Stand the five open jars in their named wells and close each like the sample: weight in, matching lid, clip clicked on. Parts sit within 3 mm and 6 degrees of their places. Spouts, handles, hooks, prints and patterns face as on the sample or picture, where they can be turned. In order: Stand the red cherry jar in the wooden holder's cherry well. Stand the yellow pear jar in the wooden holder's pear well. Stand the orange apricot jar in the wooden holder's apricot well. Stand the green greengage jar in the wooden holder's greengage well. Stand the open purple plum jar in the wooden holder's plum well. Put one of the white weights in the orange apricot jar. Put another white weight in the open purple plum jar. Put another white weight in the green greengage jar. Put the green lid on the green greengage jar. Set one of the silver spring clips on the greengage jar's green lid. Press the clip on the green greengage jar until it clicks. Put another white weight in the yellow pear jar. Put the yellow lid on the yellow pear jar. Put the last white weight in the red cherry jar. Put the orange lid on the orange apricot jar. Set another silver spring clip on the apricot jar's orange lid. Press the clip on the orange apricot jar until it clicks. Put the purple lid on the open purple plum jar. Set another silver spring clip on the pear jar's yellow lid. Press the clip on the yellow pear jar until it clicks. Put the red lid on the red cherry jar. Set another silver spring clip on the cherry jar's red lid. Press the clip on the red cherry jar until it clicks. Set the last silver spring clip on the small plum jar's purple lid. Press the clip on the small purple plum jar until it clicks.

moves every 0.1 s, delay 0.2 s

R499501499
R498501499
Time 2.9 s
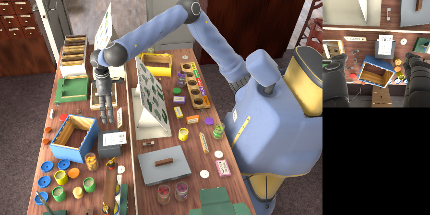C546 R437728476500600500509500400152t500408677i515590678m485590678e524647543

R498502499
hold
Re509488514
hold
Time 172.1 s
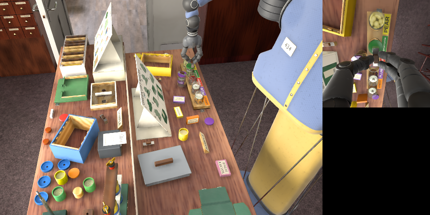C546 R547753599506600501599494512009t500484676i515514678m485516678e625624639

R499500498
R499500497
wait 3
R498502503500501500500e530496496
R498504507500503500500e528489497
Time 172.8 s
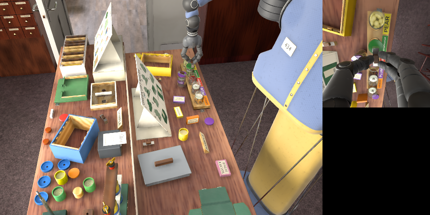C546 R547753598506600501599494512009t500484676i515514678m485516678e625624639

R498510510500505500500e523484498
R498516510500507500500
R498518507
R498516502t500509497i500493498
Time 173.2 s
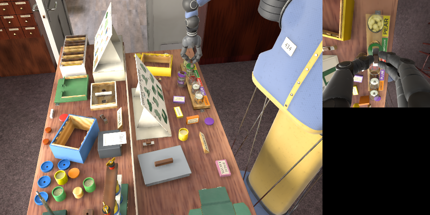C546 R547757603506600500600494505009t500484676i515514678m485516678e623621639

R499512498t500510496i500492497m500491496
R499508498t500509497i500493498m500492497
hold
hold
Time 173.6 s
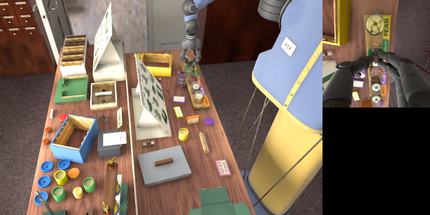C546 R547762603506600500600494504009t500483676i515514678m485515677e621622639

R499501498
R499501498500501500500
hold
R499501498500500500500
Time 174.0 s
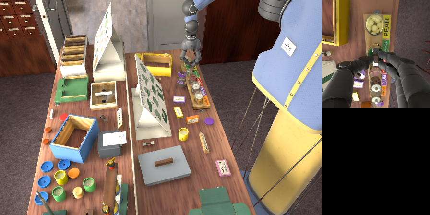C546 R547762603506600500600494503009t500483676i515514678m485515678e621622639

Rt500507497i500495498m500494498
Rt500502499i500498499m500498499
Rt500499500i500501500m500501500
Rt500498500i500502500m500502500
Rt500497500i500504500m500503500
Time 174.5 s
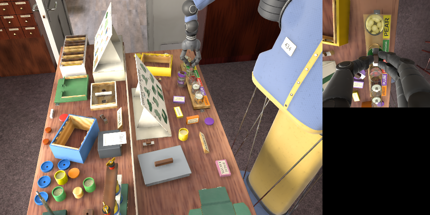C546 R547762603505600500600495503010t500482676i515514678m485516678e621622639

Rt500496500i500504500m500504500
Ri500506500
Rm500503500
Rt500499500
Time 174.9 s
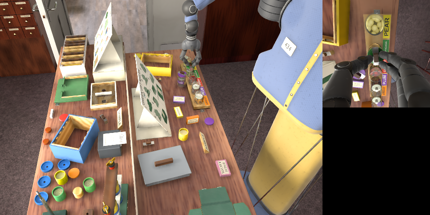C546 R547762603505600500600495503018t500479676i515518678m485520678e621622639

Rt500499500
hold
hold
R499495499
R499491499e532497496
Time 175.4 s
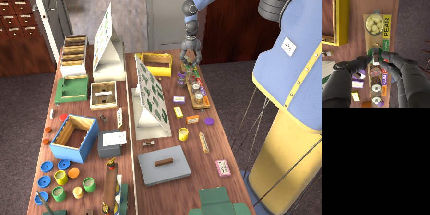C546 R547762603505600500600495503022t500477677i515522678m485522678e621622639

R501490498500500501500e538497495
R503491498500500502500e542496494
R508494500500500502500e546495493
R511498500500500502500e549497492
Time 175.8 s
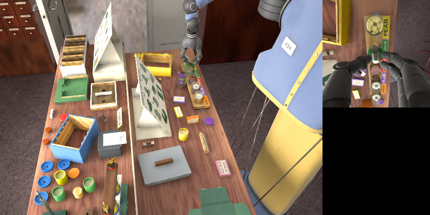C546 R548758603504600500600496503023t500477677i515522678m485522678e626621639

R511502500500500502500
R508503500500500502500
R504505499
R501506499
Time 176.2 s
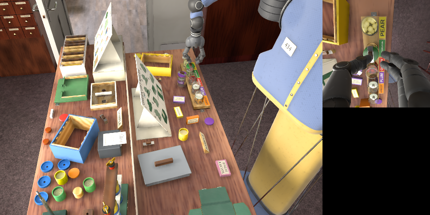C546 R552758604501600500600499504023t500477677i515522678m485522678e634621637

R499508498
R499510498
R500512499e527505495
R501514499t500497502
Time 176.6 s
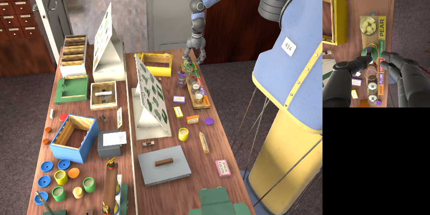C546 R552760604500600500600500503020t500479675i515522678m485522678e634621637

R501515499t500495503
Rt500494504
R502510499t500492505
R502505499t500491506
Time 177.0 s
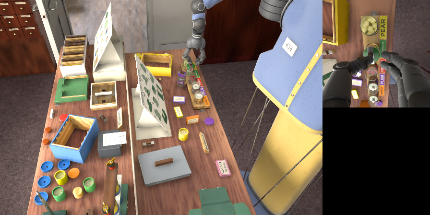C546 R552760604498600500600502503018t500482673i515522678m485522678e636623637

R502500499t500491505
R501496499t500491505
R499496498t500492503
Re524499495
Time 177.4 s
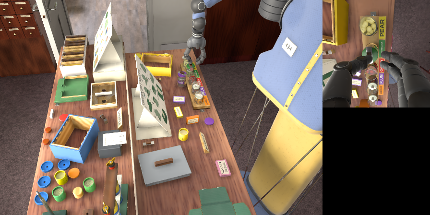C546 R553759605499600500600501503025t500475678i515522678m485522678e636621637

Rt500503498
Rt500505497
Rt500505498
R499496499
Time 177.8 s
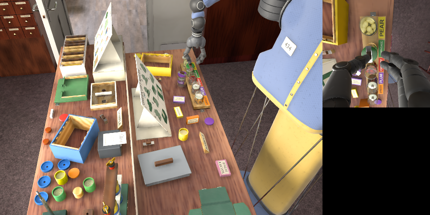C546 R552758604500600500600500504025t500474678i515522678m485522678e635621637

R498491502t500505499i500496500m500496500
R497489513i500497499m500498499
R495491526500501500500t500503500i500497500m500498500e535491493
R493499539500504500500t500504499i500497499m500498499e534499492
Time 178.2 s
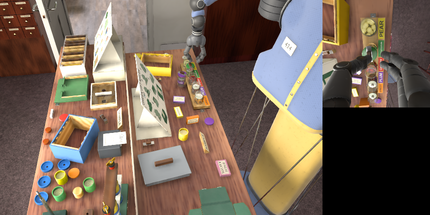C546 R552755607500600500600500504018t500479676i515520678m485520678e636619637

R492508548499507500500t500509497i500494498m500494498e527503494
R491514552499509499500t500501500i500499500m500500501e520504495
R491517553499511499500t500504499i500497500m500497500e516509496
R491520550499511500500t500495502i500503502m500502502e512508497
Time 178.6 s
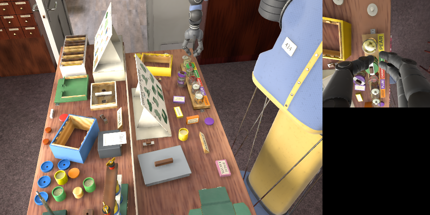C546 R549757626501600498600499495008t500485675i515516677m485516677e638620636

R492525548500511500500i500502501m500501501e507513498
R492527546500510500500e502513499
R492528541500508500500e499516499
R494528532500505500500
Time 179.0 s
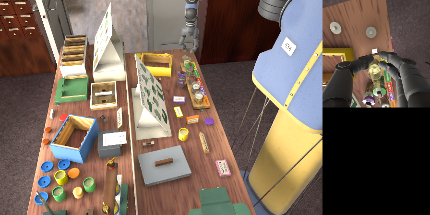C546 R546766647501600496598498479014t500481677i515518678m485518678e633625637

R496524521
R498518511
R499512505
hold
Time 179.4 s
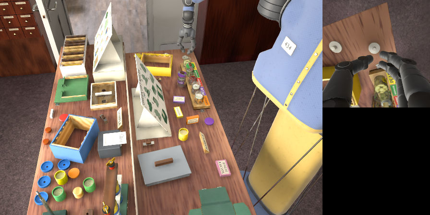C546 R545776658501600495597498475015t500481677i515518678m485518678e627629638

R499502499
hold
hold
hold
R497506498e511506498
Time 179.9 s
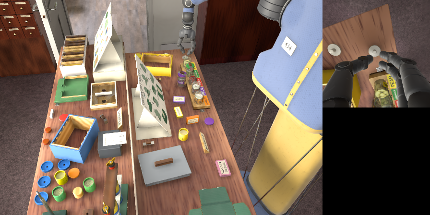C546 R545778659501600496597498475015t500481677i515518678m485518678e627630638

R496512498e508510498
R496518498e505512498
R498520498e505511498
R499517498
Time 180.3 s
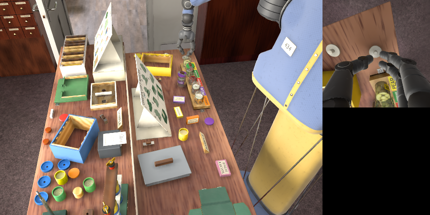C546 R544782659501600496597498475015t500481677i515518678m485518678e625633638

R500511499
hold
hold
hold
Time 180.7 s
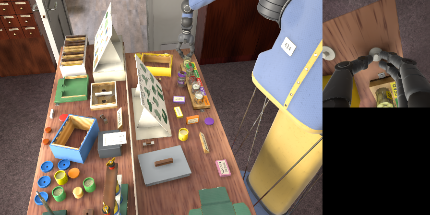C546 R544787659501600496597498475015t500480677i515517678m485518678e623635638

hold
Ri500502501
Ri500497501m500495500
R499501498i500496501
Rm500494500
Ri500495500m500494500
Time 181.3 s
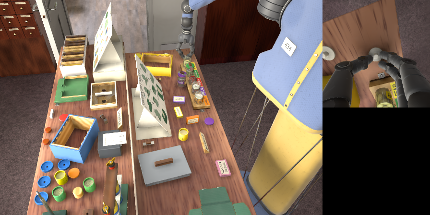C546 R544787659501600496597498475013t500480677i515515678m485515678e623635638

R500501499i500499501m500494500
Rt500502499i500499500m500499499
Rt500506498i500498499m500499498
hold
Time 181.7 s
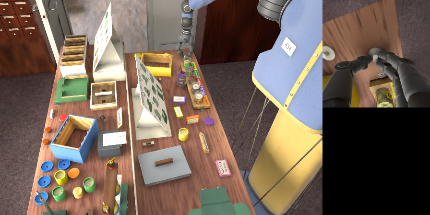C546 R544787659501600496597498475009t500479677i515512678m485509678e623635638

hold
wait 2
R500500498
hold
Rt500503499
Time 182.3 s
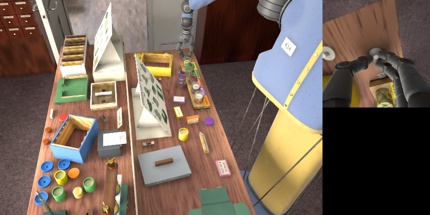C546 R544787659501600496597498475007t500481677i515513678m485509677e623635638

Rm500500501
hold
hold
R499496499
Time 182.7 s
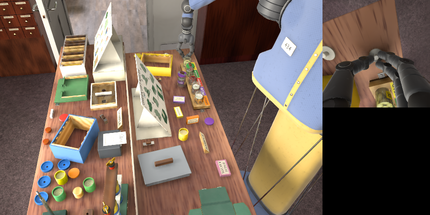C546 R544786659501600496597498475005t500483676i515512678m485509677e623635638

R499490498
R499481496e518491499
R499473493i500499500m500499500e524489498
R498467485t500501501i500498501m500498501e525486498
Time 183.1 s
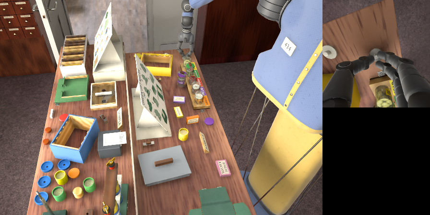C546 R544782658501600496597498475003t500484676i515511677m485509678e625632638

R499478486t500503501i500497501e520492498
R498491492i500496500
Rt500504500i500497500
Rt500505500
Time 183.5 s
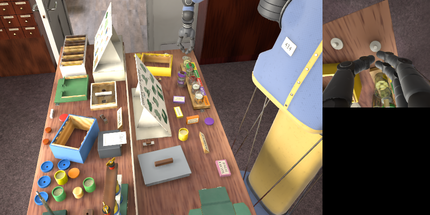C546 R544773654501600496597499475000t500486676i515508678m485507679e629628638

Rt500505500
Rt500502499i500497499m500497499
R500499499t500501499
R500500503t500497499i500502499m500502499
